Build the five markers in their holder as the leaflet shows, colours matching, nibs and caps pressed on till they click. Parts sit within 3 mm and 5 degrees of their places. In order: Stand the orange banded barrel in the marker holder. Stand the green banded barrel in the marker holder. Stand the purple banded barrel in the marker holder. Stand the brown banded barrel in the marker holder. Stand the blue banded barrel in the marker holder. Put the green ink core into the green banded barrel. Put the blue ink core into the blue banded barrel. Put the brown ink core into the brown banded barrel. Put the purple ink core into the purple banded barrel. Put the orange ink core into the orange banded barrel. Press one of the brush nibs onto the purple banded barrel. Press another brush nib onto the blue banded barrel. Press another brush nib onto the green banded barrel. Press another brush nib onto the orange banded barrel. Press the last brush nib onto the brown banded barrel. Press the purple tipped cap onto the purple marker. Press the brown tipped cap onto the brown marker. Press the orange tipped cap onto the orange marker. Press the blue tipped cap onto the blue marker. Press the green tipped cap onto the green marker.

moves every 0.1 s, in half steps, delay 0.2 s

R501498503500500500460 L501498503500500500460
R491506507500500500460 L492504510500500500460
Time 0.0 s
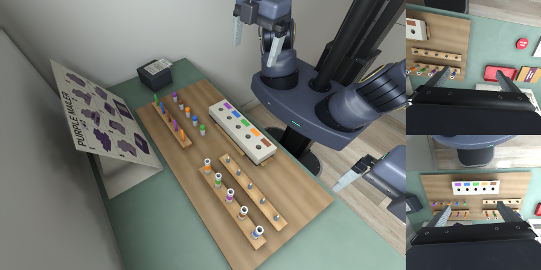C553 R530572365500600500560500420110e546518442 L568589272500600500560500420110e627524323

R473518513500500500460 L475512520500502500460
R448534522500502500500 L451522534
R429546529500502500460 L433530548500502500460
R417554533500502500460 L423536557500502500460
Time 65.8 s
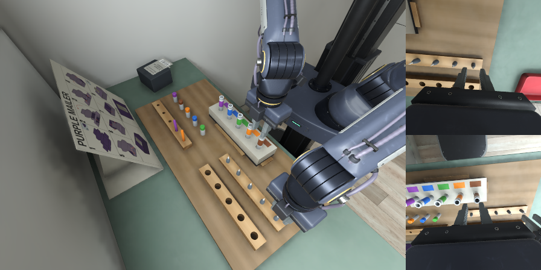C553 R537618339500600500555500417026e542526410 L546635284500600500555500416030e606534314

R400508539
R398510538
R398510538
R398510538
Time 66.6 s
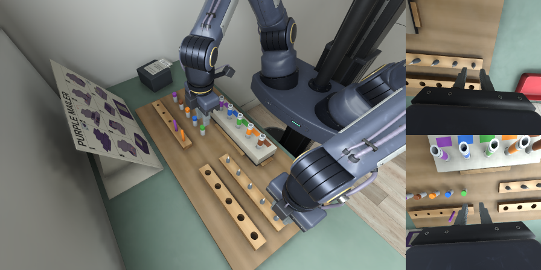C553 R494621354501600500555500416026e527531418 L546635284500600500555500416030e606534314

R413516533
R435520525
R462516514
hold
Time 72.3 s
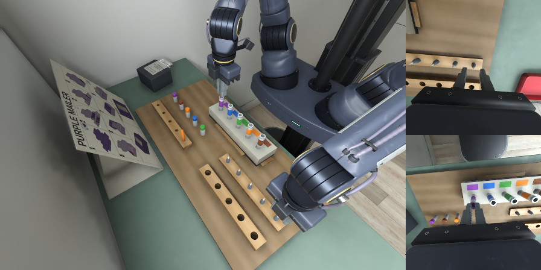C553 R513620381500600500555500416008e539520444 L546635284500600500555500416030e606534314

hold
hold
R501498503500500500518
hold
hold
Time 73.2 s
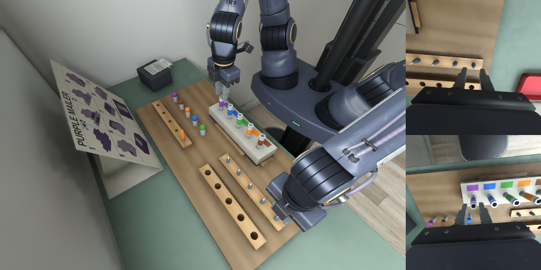C553 R513621381500600500555500416026e539521443 L546635284500600500555500416030e606534314

R483474484
R462474465
R437486444
R419504430e445534430
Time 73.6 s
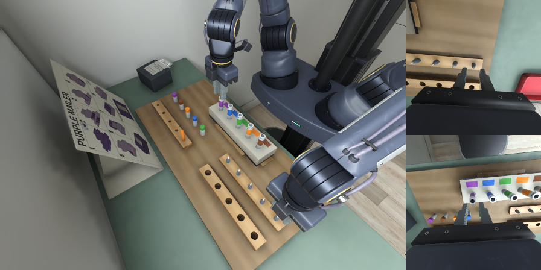C553 R511618379500600500555500416026e539521442 L546635284500600500555500416030e606534314

R413516423
R416524426
R416528426
R427530435
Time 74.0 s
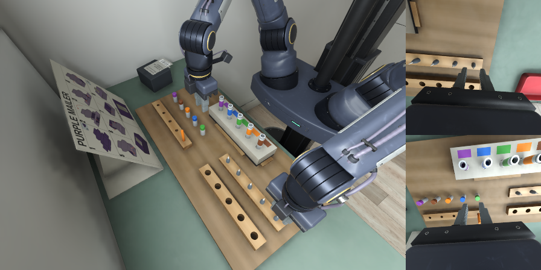C553 R494619364501600500555500416026e529527429 L546635284500600500555500416030e606534314

R444530451
R465522470
hold
R498500499
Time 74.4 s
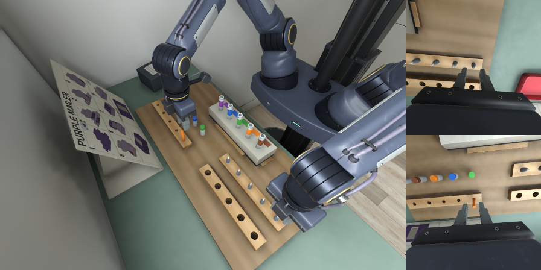C553 R480626351501600500555500416026e519538414 L546635284500600500555500416030e606534314

hold
hold
R502512501
R502526501
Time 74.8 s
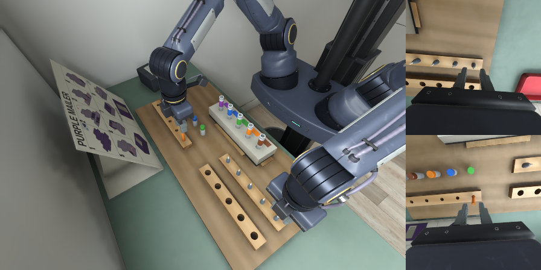C553 R479626351500600500555500416026e518540413 L546635284500600500555500416030e606534314

R501526503
R501516503
hold
R502502501
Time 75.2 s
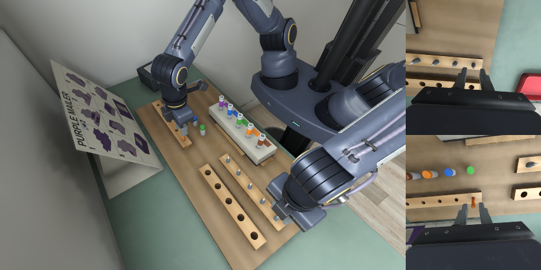C553 R479631351500600500555500416026e518541412 L546635284500600500555500416030e606534314

R502500501500500500474
hold
hold
hold
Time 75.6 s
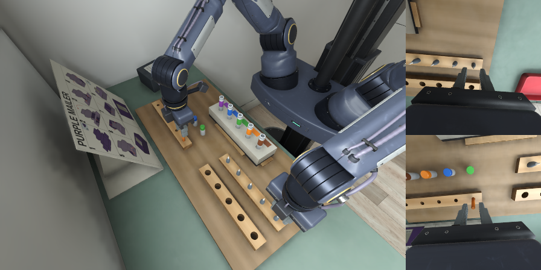C553 R479632350500600500555500416025e517541412 L546635284500600500555500416030e606534314

hold
hold
R499494502
R499478502
R502456501
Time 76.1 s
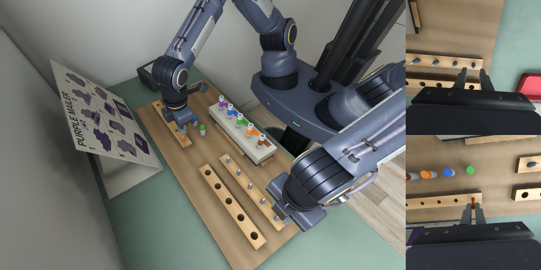C553 R479632350500600500555500416008e517541411 L546635284500600500555500416030e606534314

R506438500
R516432502
R543438500
R570446499
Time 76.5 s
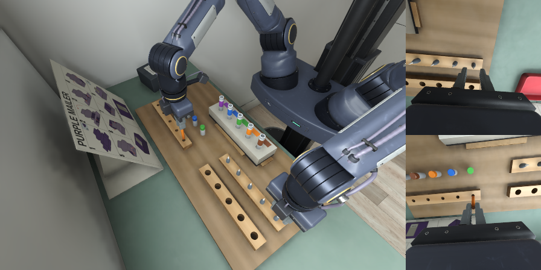C553 R480622350500600500555500416008e519539413 L546635284500600500555500416030e606534314

R590454498
R598458499
R598464499
R600464498
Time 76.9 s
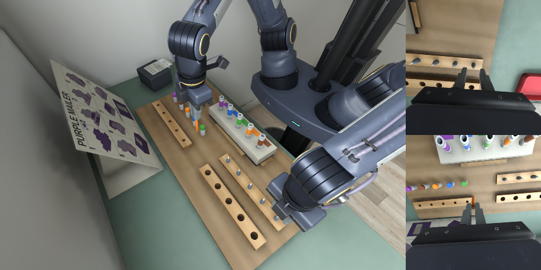C553 R494611350500600500555500416008e527531417 L546635284500600500555500416030e606534314

R600464498
R598466497
R598472497
R596478498
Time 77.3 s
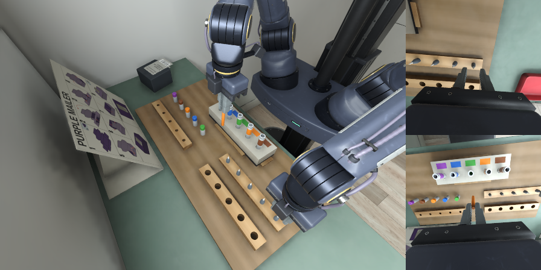C553 R515604349500600500555500416008e535525422 L546635284500600500555500416030e606534314

R578494500
R552508500
R525510502
hold
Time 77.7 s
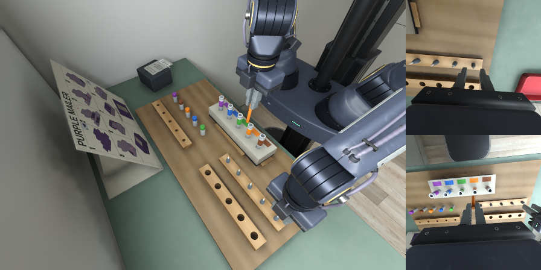C553 R533601349500600500555500416008e542522424 L546635284500600500555500416030e606534314

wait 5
R499500502
hold
hold
hold
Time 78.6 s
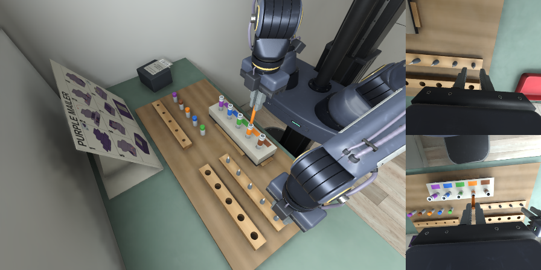C553 R535602348500600500555500416008e543522424 L546635284500600500555500416030e606534314

R501504503
R501510503
R501516503
R501524503
R502540501
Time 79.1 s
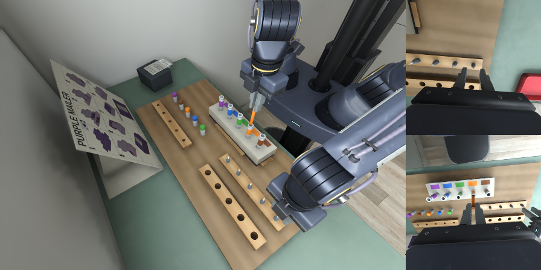C553 R535604348500600500555500416008e542522423 L546635284500600500555500416030e606534314

R501556503
R501560503
R501556503
R501538503
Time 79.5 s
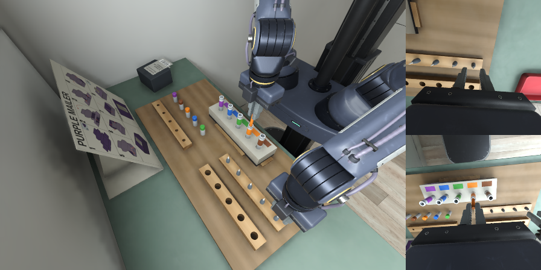C553 R535613348500600500555500416008e541523421 L546635284500600500555500416030e606534314

R501526503
hold
hold
hold
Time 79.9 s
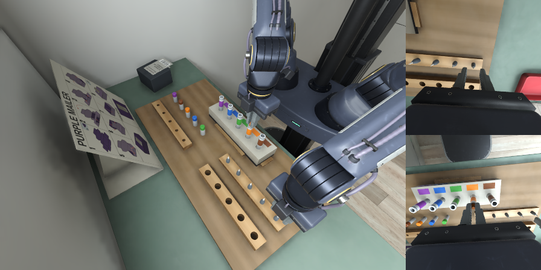C553 R535621348500600500555500416008e540524417 L546635284500600500555500416030e606534314

L502510501
L502524501
R500500500 L504540502
L501546503
L501536503
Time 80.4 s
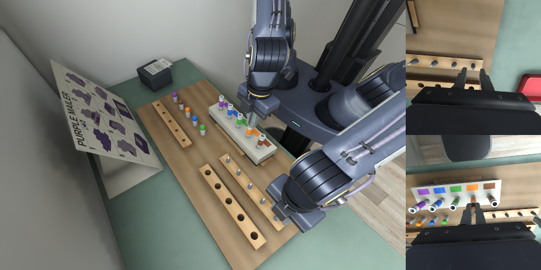C553 R535621349500600500555500416008e540524417 L546637284500600500555500416030e605535314

L501520503
L502508501
hold
R501498503 L499498502
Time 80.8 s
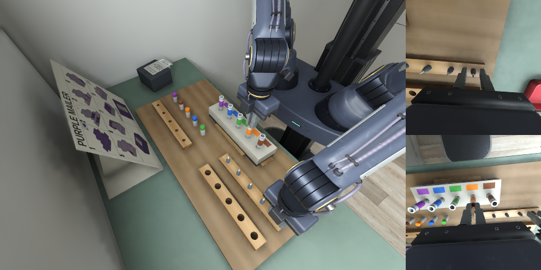C553 R535621348500600500555500416008e540525417 L547645284500600500555500416030e602537312

R501498503500500500518 L499496502500500500470
hold
hold
hold
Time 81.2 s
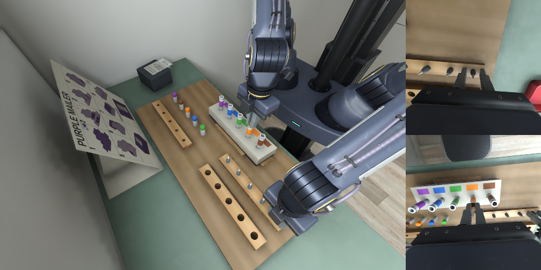C553 R535621348500600500555500416008e540525417 L547645284500600500555500416030e602538312

hold
hold
R501496503 L501496503
R495476507 L500476504
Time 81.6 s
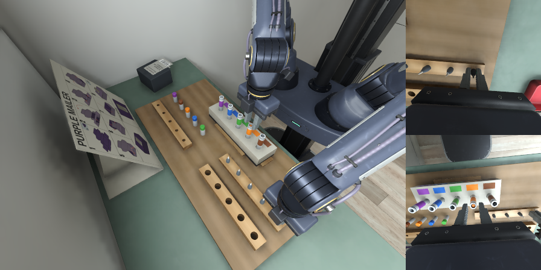C553 R535621348500600500555500416026e540525417 L547645284500600500555500416012e602538312

R485458515 L498450510
R461458538 L494424526
R437474558500500500510 L486414544
R418496572 L476420568
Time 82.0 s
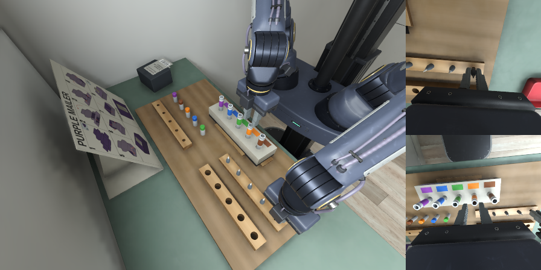C553 R533617350500600500555500416026e540523420 L546640285500600500555500416012e604536313

R416516573 L471440585
R413528574 L468460599
R416530573 L468474604
R415532575 L465482607
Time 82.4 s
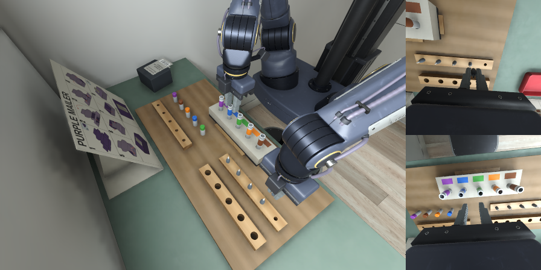C553 R518615363500600500555500416028e537522431 L542625297500600500555500416012e607529321

R417532574 L465484605
R418532572 L465486605
R416532572 L467486606e474498526
R416530573 L467486606
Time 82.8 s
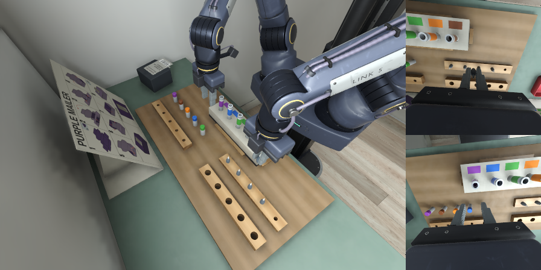C553 R500622378501600500555500416036e533524437 L534620319500600500555500416012e604526328

R415532575 L465484607
R417532574 L465484605
R419530570 L465484607
R435524558 L465486605
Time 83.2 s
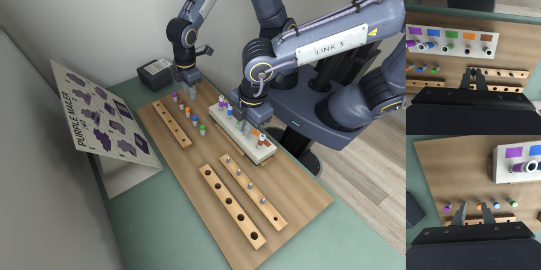C553 R482629393501600500555500416036e527527440 L527617341500600500555500416012e598526335

R452518543 L467486606
R473510523 L467490606
L470496600
L477510577
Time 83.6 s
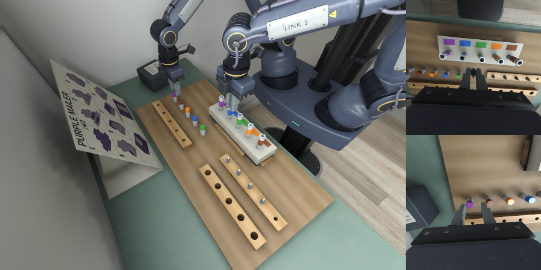C553 R467635406501600500555500416036e520531442 L519615364500600500555500416012e590527344

R504496500 L485520552
L494516526
hold
R503498499 L503498499
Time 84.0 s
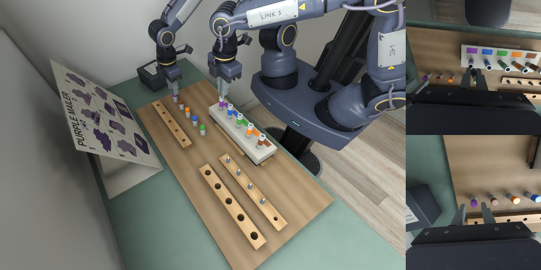C553 R466635407500600500555500416036e520532442 L514616381501600500555500416012e582531353

hold
hold
hold
R503498497 L503498497
hold
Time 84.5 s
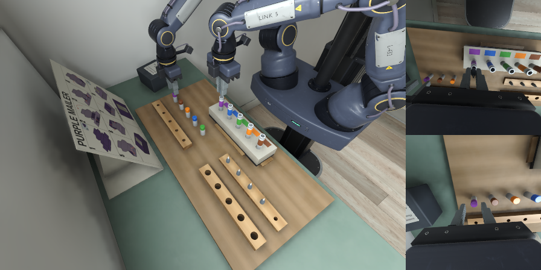C553 R466635407500600500555500416036e520531442 L513617382500600500555500416012e581531354

hold
hold
L503504499
L503508499
L503514499
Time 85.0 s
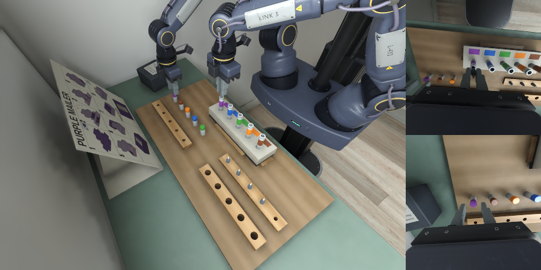C553 R466635407500600500555500416036e520531442 L513617381500600500555500416012e582531354

L504516500
L504518500
L503518499
L503516499
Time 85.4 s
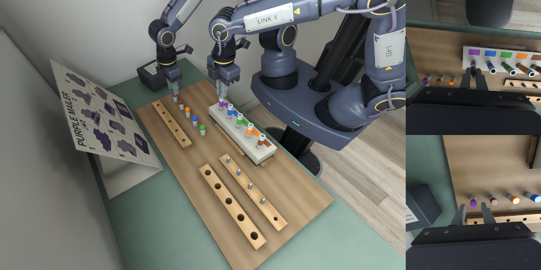C553 R466635407500600500555500416036e520531442 L513620381500600500555500416012e581531354

R503498499 L503520499
hold
L505518498
hold
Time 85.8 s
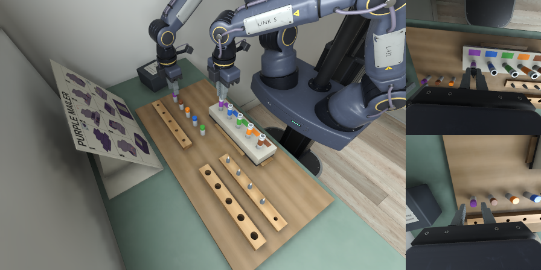C553 R466635407500600500555500416036e520531442 L513621381499600500555501416012e580532354

hold
L504508500
L504500500498500499518
L504498500
L504498500500500500500
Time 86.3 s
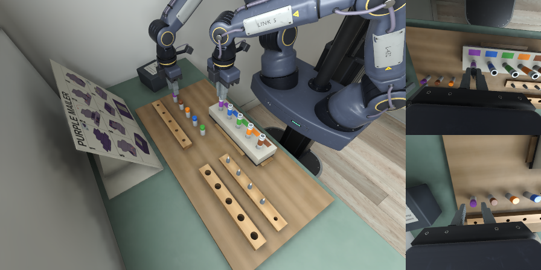C553 R466636407500600500555500416036e520532442 L513622381500600500555500416012e580532354

hold
hold
hold
L503494499
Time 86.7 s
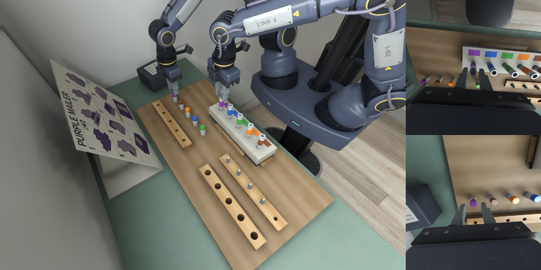C553 R466635407500600500555500416036e520531442 L513622381500600500555500416030e580532354

L503474499
L503450499
L506438492
L509444478
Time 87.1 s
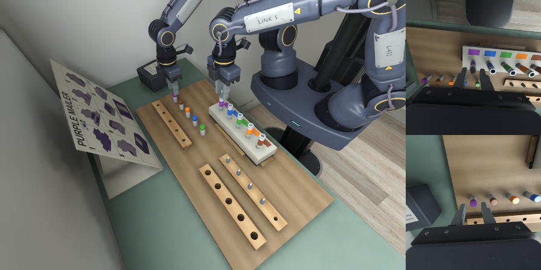C553 R466635407500600500555500416036e520531442 L513618381500600500555500416030e581531354

L518472445
L530498413
L535516393
L535524389
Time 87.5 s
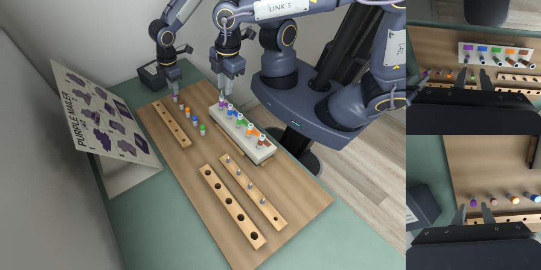C553 R466635407500600500555500416036e520531442 L516610373500600500555500416030e586528351

L533528393
L534528391
L536528392
L536528392
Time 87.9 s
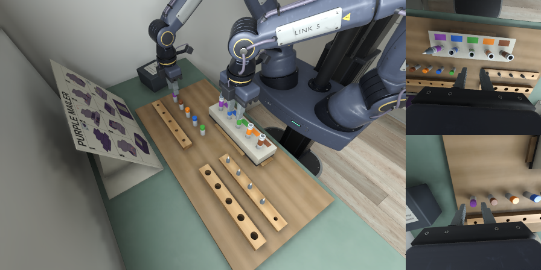C553 R466635407500600500555500416036e520531442 L523615350500600500555500416030e594526340

L533528393
L535528389
L534528391
L536530392e515518454
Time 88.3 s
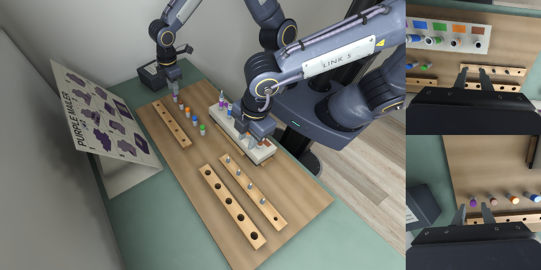C553 R466635407500600500555500416036e520531442 L529621328500600500555500416030e599527331

L534534391
L533538399
L525540424
L517540449
